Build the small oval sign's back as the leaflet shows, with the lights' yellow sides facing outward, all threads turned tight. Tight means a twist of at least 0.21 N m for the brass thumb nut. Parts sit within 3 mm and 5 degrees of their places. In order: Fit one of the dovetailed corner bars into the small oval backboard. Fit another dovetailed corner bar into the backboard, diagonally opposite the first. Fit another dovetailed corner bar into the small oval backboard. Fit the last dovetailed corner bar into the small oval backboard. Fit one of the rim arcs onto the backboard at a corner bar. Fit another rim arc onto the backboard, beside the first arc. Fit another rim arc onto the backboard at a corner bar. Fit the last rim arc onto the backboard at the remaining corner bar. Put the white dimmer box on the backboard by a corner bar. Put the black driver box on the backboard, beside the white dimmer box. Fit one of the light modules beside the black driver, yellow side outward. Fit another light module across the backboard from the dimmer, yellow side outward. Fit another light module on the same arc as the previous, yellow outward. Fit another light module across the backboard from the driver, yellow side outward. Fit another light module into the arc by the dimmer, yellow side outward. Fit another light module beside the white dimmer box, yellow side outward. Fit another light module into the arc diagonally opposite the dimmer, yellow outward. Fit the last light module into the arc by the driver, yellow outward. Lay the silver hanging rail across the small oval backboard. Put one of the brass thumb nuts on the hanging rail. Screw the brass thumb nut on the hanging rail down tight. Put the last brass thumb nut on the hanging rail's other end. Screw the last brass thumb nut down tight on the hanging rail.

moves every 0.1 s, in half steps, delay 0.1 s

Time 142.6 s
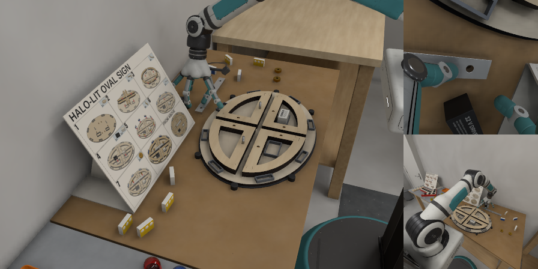C538 R494692545492596474411481458091t500464646i615462627m522529647r448572646l390464630e576576530

R514506502t500496502
R503506503t500495502
R495498503498500499500t500500499
R492488503t500502499
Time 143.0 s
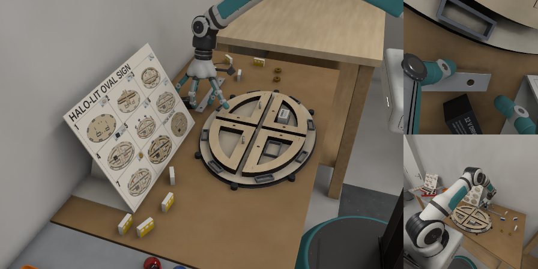C538 R497692545492596474411481458094t500460648i615462627m522529647r448572646l390464630e577575530

R495480503t500503498
R497476503
R497486503
R497498503
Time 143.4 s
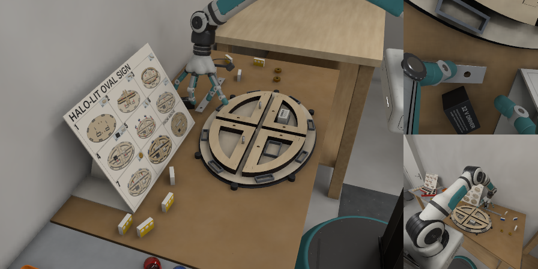C538 R497687545492596473411481458092t500463646i615462627m522529647r448572646l390464630e578572530

hold
hold
Rr505494501
Rr511485505
Rr511485504
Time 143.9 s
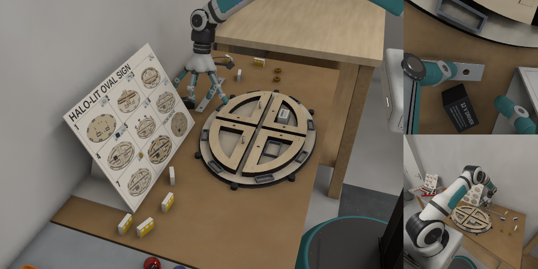C538 R497687545492596473411481458089t500463646i615462627m522529647r450569647l390464630e578572530

Rr511485503
Rr511485502
Rr511485501
Rr511485500
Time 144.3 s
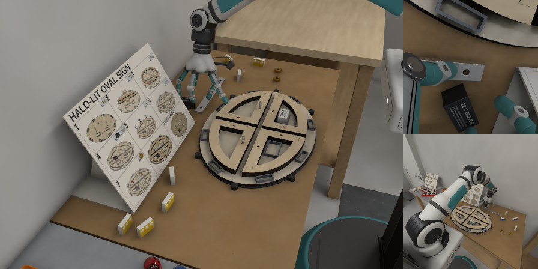C538 R497687545492596473411481458074t500463646i615462627m522529647r464550651l390464630e578572530

Rr509487499
Rr507490498
Rr505493497
Rr503495497
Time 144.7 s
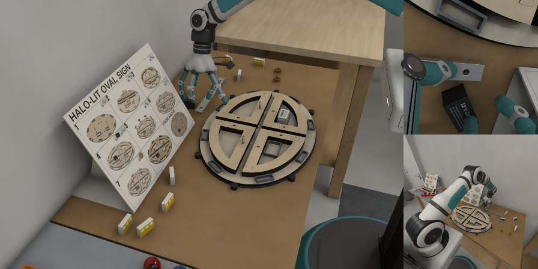C538 R497687545492596473411481458062t500463646i615462627m522529647r475535650l390464630e578572530

Rr503496497
R497502503502496501500r502497498
R490494505509474508500
R483488504518448516500
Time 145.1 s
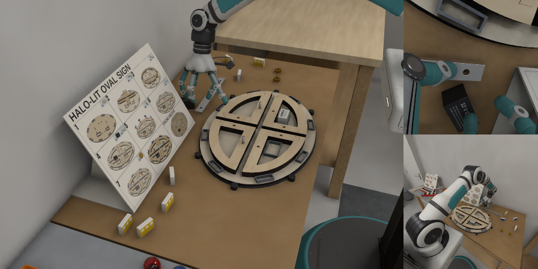C538 R497687545492596474413481455058t500463646i615462627m522529647r478530647l390464630e578571529

R479488506524434518500
R478494507525430517500
R478502507528428514500
R476504506529426512500
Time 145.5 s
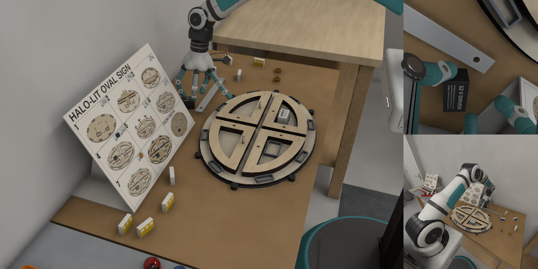C538 R493685546489599487448483416057t500463646i615462627m522529647r478530647l390464630e578569525

R476502506529428509500
R475502507526430507500
R474506509523442504500
R475510510517460502500
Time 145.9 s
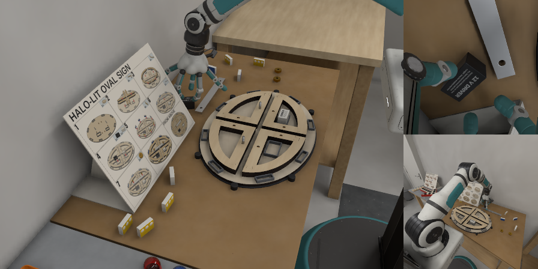C538 R488684548486599501499500400057t500463646i615462627m522529647r478530647l390464630e576569522

R483508507510480501500
hold
R499504502500500500500
hold
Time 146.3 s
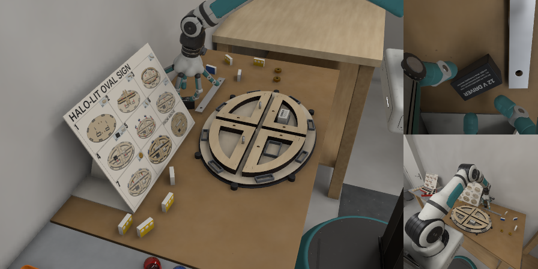C538 R485685548485599505512507401057t500463646i615462627m522529647r478530647l390464630e575570521

R497506503
R499514502
R500524500
R500532500
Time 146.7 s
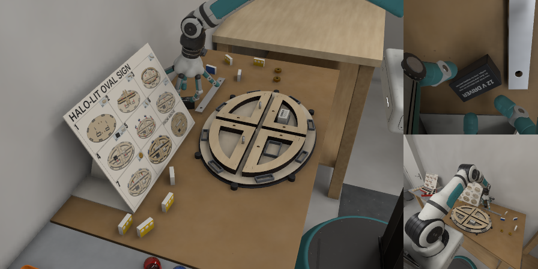C538 R485687548485599505512507401057t500463646i615462627m522529647r478530647l390464630e575571521

R500532503
R499526504
R497520503
hold
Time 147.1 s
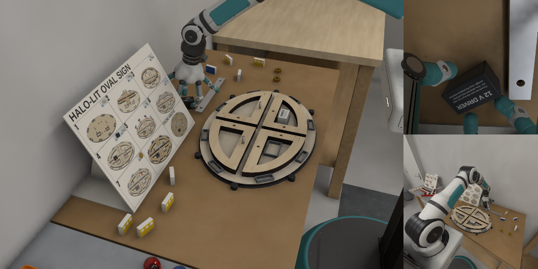C538 R485692548485599505512507401057t500463646i615462627m522529647r478530647l390464630e574574522

hold
hold
hold
Rt500513501m494493500r505493500
hold
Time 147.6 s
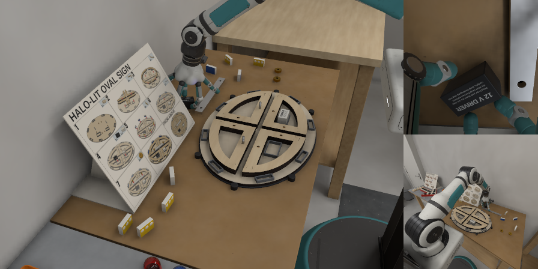C538 R485692548485599505512507401054t500465647i615462627m521528647r479529647l390464630e574574522

Rt500514500m495493500r505493500
Rr503496500
Rt500506499
Rt500509498m498496499r503496499
Rt500512497m497494499r504494499
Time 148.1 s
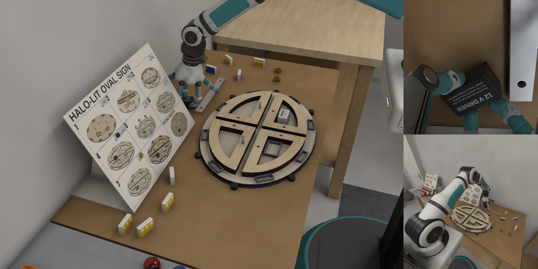C538 R485692548485599505512507401037t500477648i615462627m517524647r483524647l390464630e574574522

Rt500513495m496492498r504492498
Rt500514493m495490496r505490496
Rt500515491m495488495r505488495
Rt500515489m495487494r504487494
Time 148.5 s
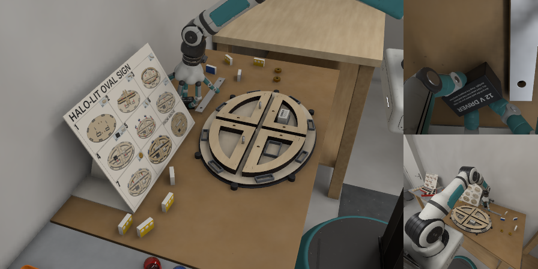C538 R485692548485599505512507401036t500479648i615462627m516523648r484523648l390464630e574574522

hold
R499502504
R499486504
R503466503
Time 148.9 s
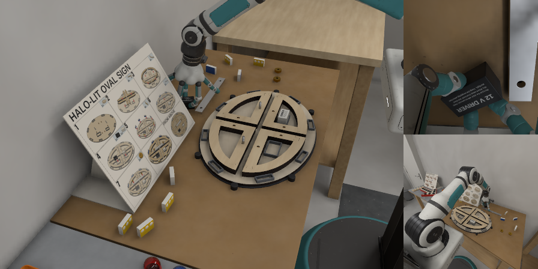C538 R486691548485599505512507401035t500478646i615462627m516523647r484523647l390464630e574573522

R523450501500504500500
R545448494498510499500
R566466470497528497500
R580492442495548496500
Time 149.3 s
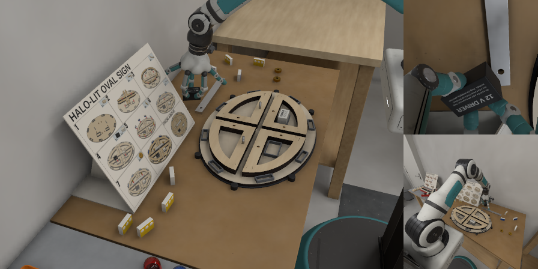C538 R495681545486599505502506400035t500478646i615462627m516523647r484523647l390464630e581560519

R580504426494562495500
R574504427494568495500
R570504428494574495500
R567504429494576495500
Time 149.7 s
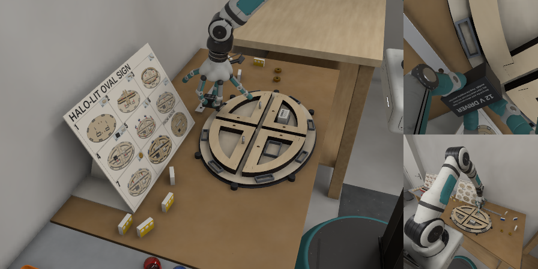C538 R512681529492599507454503411035t500478646i615462627m516523647r484523647l390464630e587549511

R563502430495578496500
R562502429498580496500
R562504429500580494500
R562504429501580496500
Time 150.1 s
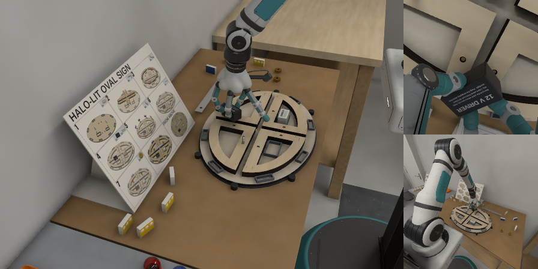C538 R526681513499600509412503452035t500478646i615462627m516523647r484523647l390464630e592542503

R564504429503578497500
R566502427503576497500
R563502427503570497500
R560504431504560498500
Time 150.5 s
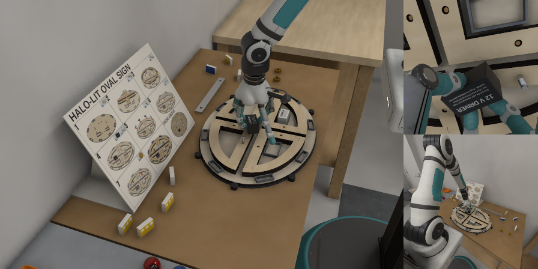C538 R541681496506599511400505506035t500478646i615462627m516523647r484523647l390464630e597538494

R554506441504548498500
R546508450503538497500
R530518465501524498500
R517524480500514500500
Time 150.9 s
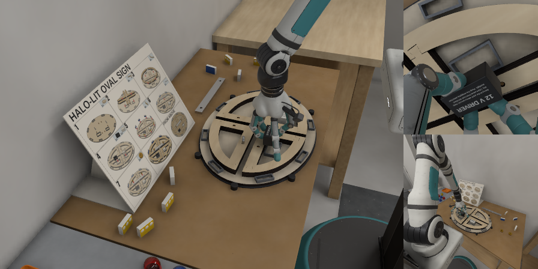C538 R551683485509599512406505534035t500478646i615462627m516523647r484523647l390464630e599536489

R508520494
R500508500498502499500
hold
hold
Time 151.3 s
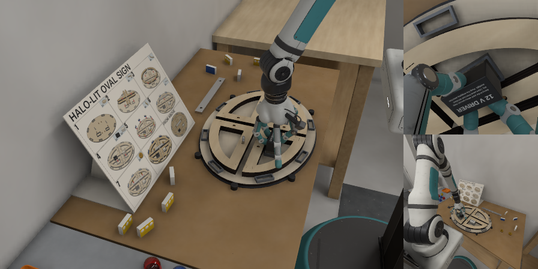C538 R552685484510599511407505537035t500478646i615462627m516523647r484523647l390464630e598537488

hold
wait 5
R499502502502498504500
R499504502
R500504503502498504500
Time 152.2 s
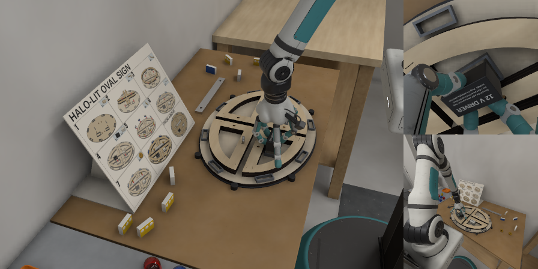C538 R552685484508599512407503536035t500478646i615462627m516523647r484523647l390464630e599537487

R499508504502498504500
R497510503
R499512504
R497512503
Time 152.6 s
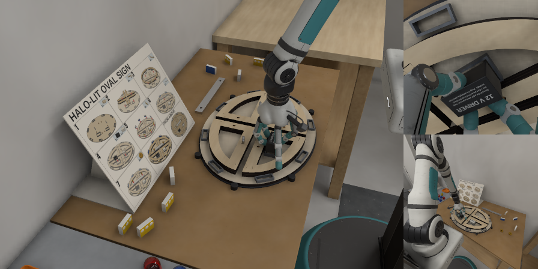C538 R552686484506599513406501535035t500478646i615462627m516523647r484523647l390464630e598537487

R497512503
R499512502
R500512503
R499512504
